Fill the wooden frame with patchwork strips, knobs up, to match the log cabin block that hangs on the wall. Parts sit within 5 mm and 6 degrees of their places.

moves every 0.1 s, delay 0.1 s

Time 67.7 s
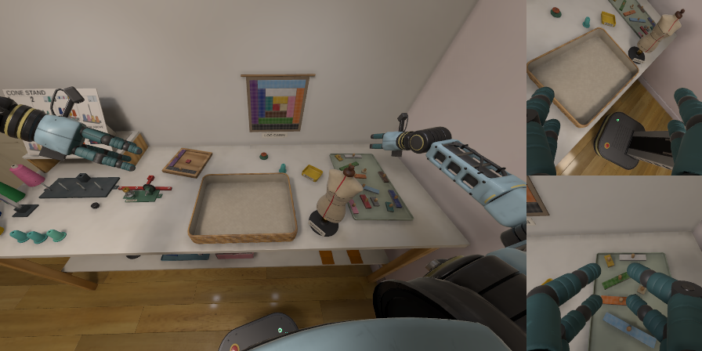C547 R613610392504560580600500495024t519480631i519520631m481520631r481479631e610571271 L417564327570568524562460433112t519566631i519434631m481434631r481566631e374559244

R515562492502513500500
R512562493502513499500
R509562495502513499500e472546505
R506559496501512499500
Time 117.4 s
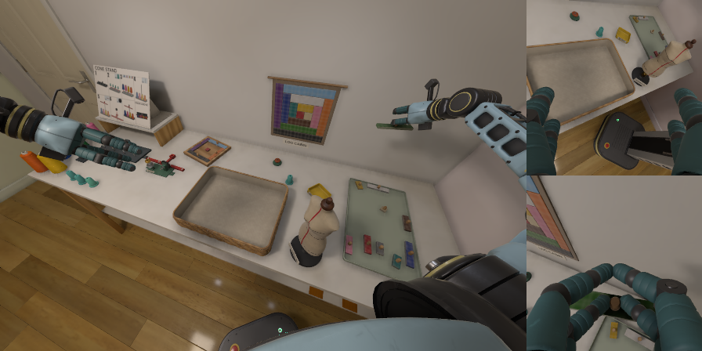C547 R619580394494560580600500507000t519492630i519506630m481513631r481489631e612554275 L417564327570568524562460433112t519566631i519434631m481434631r481566631e374559244

B508510502
B512515503
B515519505
Ri500496499 B519524506
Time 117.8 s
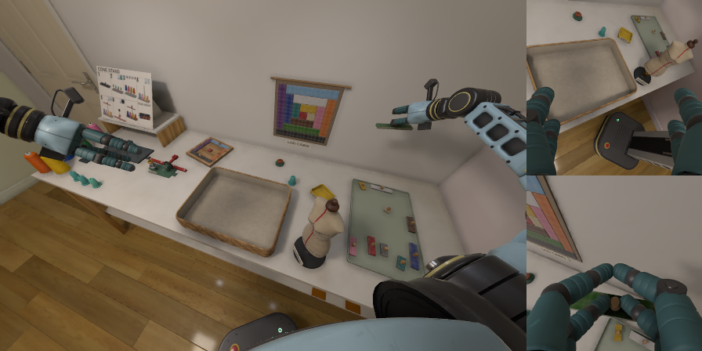C547 R618580395494560580600500507000t519492630i519506630m481513631r481489631e611554275 L416564327569568524562460433112t519566631i519434631m481434631r481566631e373560244

B523529507
B527533507
B530537508
B532541509
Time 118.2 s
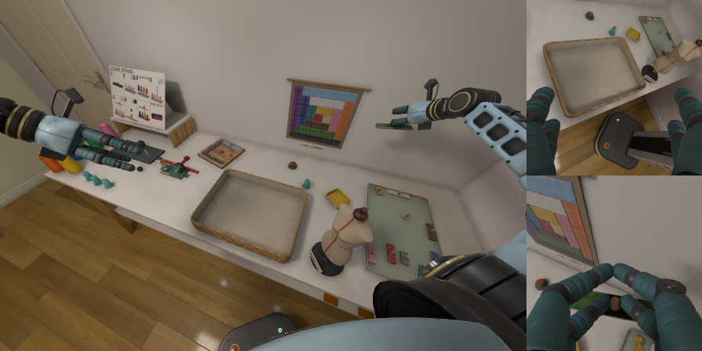C547 R618580395494560580600500507000t519492630i519506631m481513631r481489631e608554276 L416564327570568524562460433112t519566631i519434631m481434631r481566631e371560245

B535545510
B537547511
B539550511
B541552512
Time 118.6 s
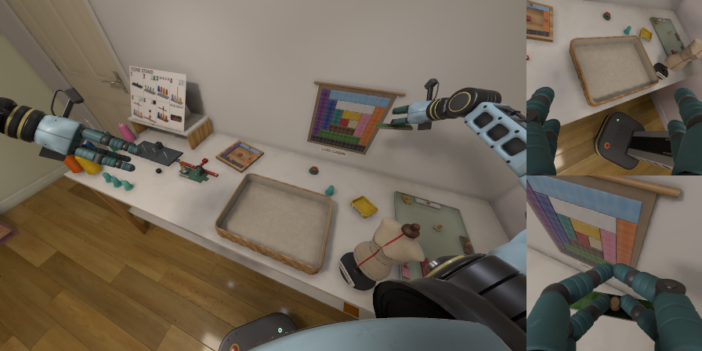C547 R618579395494560580600500507000t519492630i519506631m481513631r481489631e608554276 L417564327570568524562460433112t519566631i519434631m481434631r481566631e370559245

B543554512
B544555513
B544556513
B544557513
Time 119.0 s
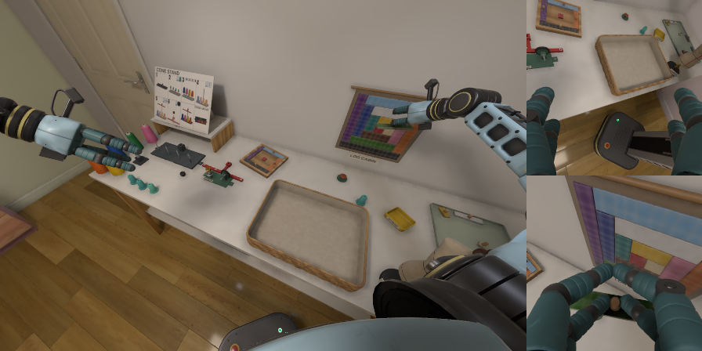C547 R618580394494560580600500507000t519492630i519506631m481513631r481489631e608554276 L417564327570568524562460433112t519566631i519434631m481434631r481566631e370559245

B544557513
B544556513
B544555512
B543554512
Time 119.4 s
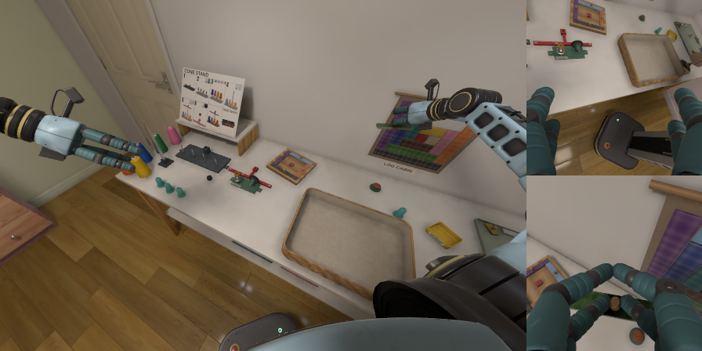C547 R619579394494560580600500507000t519492630i519506631m481513631r481489631e608554277 L417564327570568524562460433112t519566631i519434631m481434631r481566631e371559245

B541552512
B539550511
B537547510
B535544510
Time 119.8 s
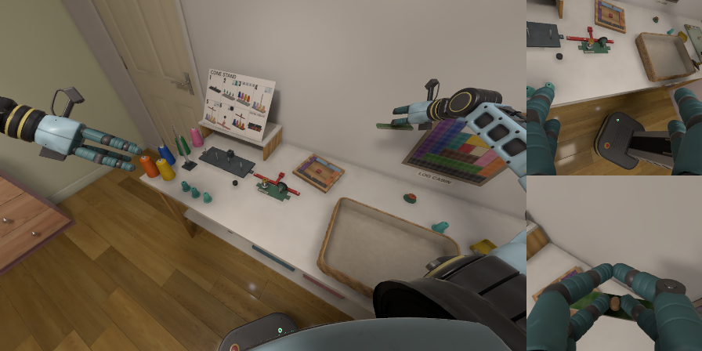C547 R619580394495560580600500507000t519492630i519506631m481513631r481489631e609555276 L417564326570568524562459433112t519566631i519434631m481434631r481566631e372559244

B532541510
B529537508
B526533507
B523528507
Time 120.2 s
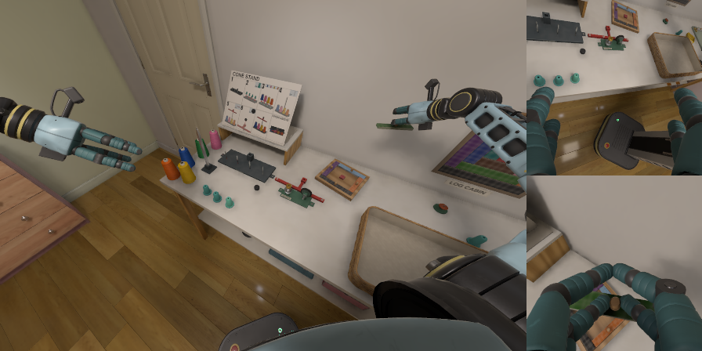C547 R619579394495560580600500507000t519492630i519506631m481513631r481489631e610555275 L417564326570568524562459433112t519566631i519434631m481434631r481566631e373559244

Ri500497498 B520524506
B516519504
B511515503
B507510502
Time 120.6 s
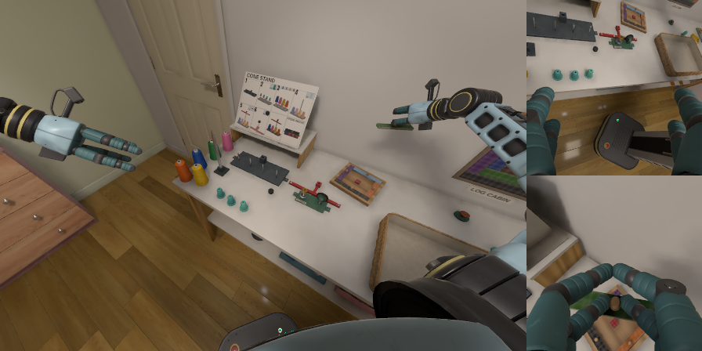C547 R619579394495560580600500507000t519492630i519506630m481513631r481489631e612555274 L417564326570568524562459433112t519566631i519434631m481434631r481566631e374559243

B504504501
R501499496
hold
hold
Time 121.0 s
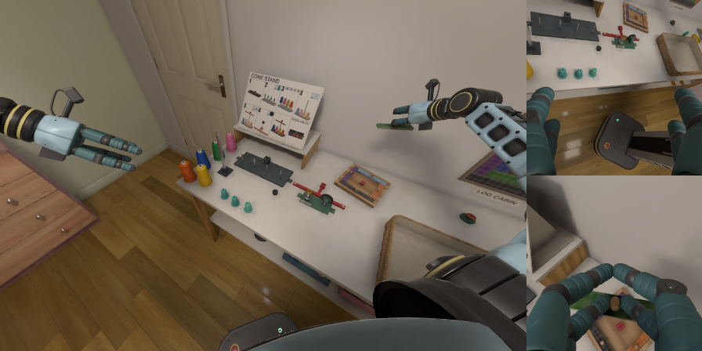C547 R619579394495560580600500507000t519492630i519506630m481513631r481489631e612555274 L417564327570568524562459433112t519566631i519434631m481434631r481566631e374559244

hold
hold
hold
hold
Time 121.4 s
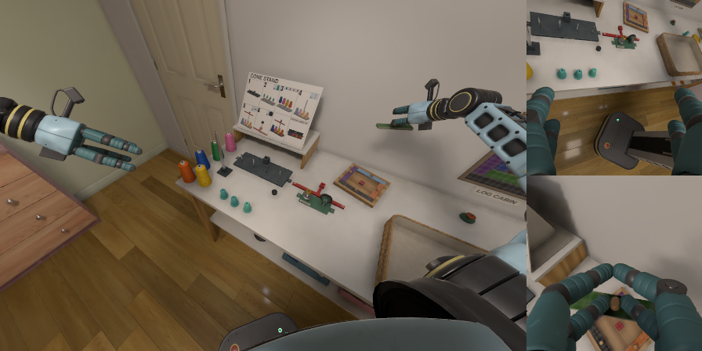C547 R618580394494560580600500507000t519492630i519506630m481513631r481489631e612555274 L417564327570568524562460433112t519566631i519434631m481434631r481566631e374559244

hold
R499509493500502500500
R497520487500505500500i500496499
R497534482500510500500
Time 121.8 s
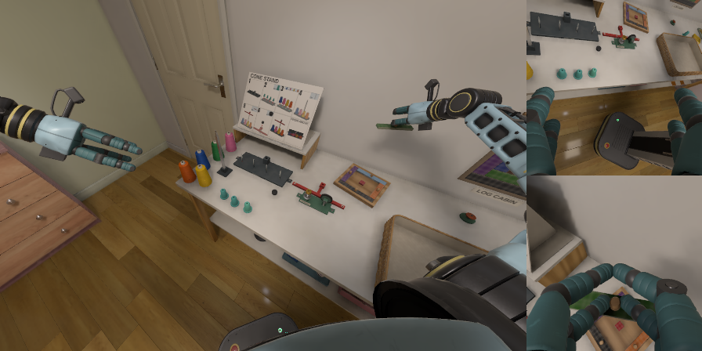C547 R618581394495560580600500506000t519492630i519506630m481513631r481489631e612559273 L417564327570568524562460433112t519566631i519434631m481434631r481566631e374559244

R497543480500513500500
R496552482500516500500
R495558484501518500500
R494563488500520500500
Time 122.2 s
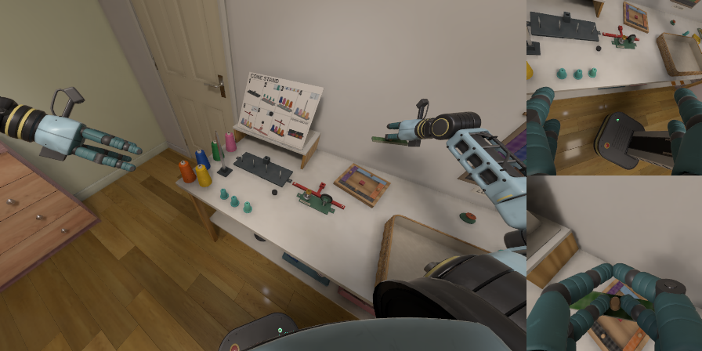C547 R618597388508560579600500490000t519492630i519506631m481513631r481489631e611573267 L417564327570568524562460433112t519566631i519434631m481434631r481566631e374559244

R494565491500521500500e489528499
R494565494500521500500e483533506
R494565497501521500500e475540510
R493564499501520499500e467544514
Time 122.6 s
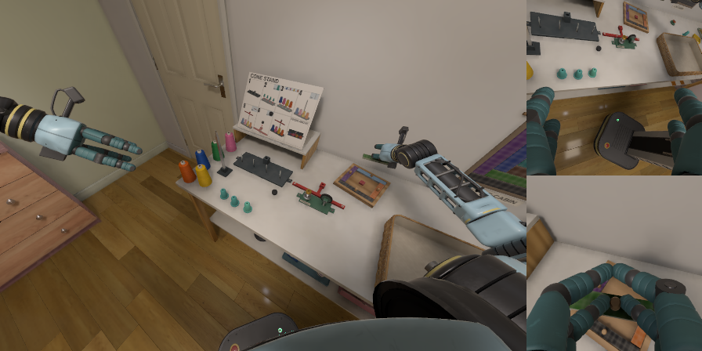C547 R617619385527560575594500466000t519492630i519506631m481513631r481489631e606584268 L417564327570568524562460433112t519566631i519434631m481434631r481566631e374559244

R493564501501519499500e461544518
R493561502500518499500e458539519
R493556503500515500500e459531520
R494549502500510500500e466522518
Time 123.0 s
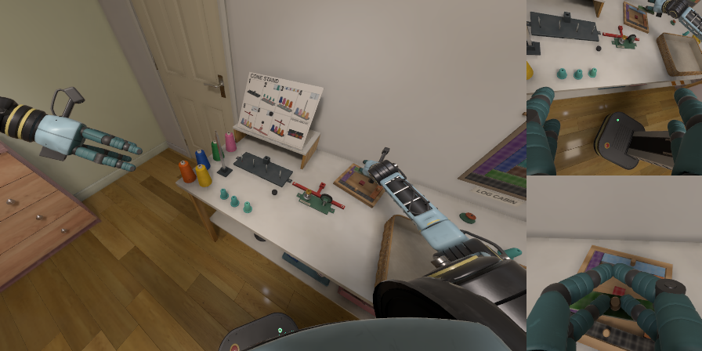C547 R615641386543560568584500446000t519492630i519506631m481513631r481489631e593597274 L417564327570568524562460433112t519566631i519434631m481434631r481566631e374559244

R497541500500506500500e470518513
R499532498e475515509
R500524498
R500514498
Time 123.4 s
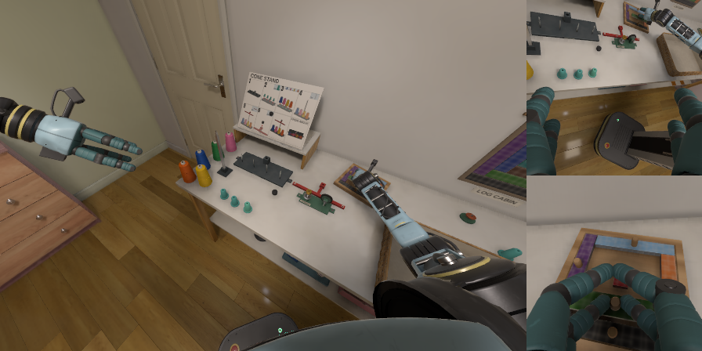C547 R614655386547560565580500441000t519492630i519506631m481513631r481489631e585602277 L417564327570568524562460433112t519566631i519434631m481434631r481566631e374559244

hold
hold
Ri500497498
hold
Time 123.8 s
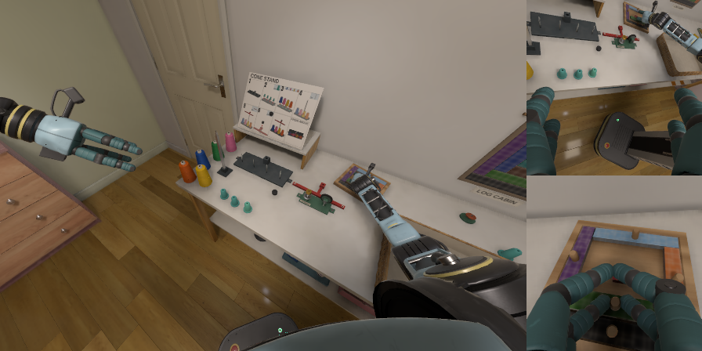C547 R614657386548560564580500440000t519492630i519506630m481513631r481489631e583603277 L417564327570568524562459433112t519566631i519434631m481434631r481566631e374559244

hold
hold
hold
R501499500
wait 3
R500501499
R501503499500501500500
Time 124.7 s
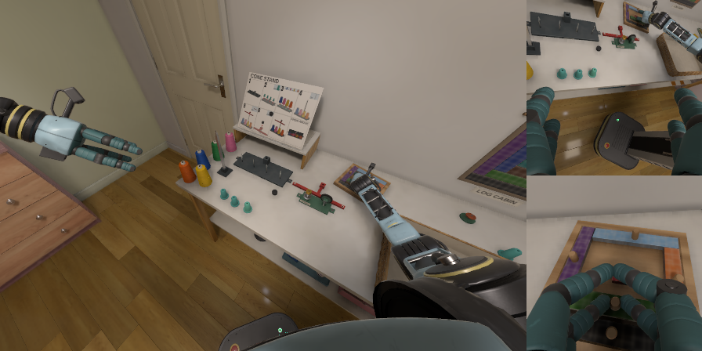C547 R615657387548560564580500440000t519492630i519506630m481513631r481489631e583603278 L417564327570568524562459433112t519566631i519434631m481434631r481566631e374559244

R500504499
R500505499
R500505499
R500505498
